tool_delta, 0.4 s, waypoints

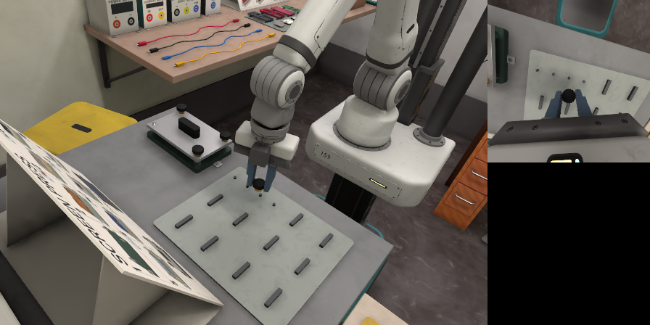R 84 481 525, 1 100 0, 93 -1 -38, 26. Camera 544, 7 63 77, 99 -11 0

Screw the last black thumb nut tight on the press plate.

R526417473501501443494
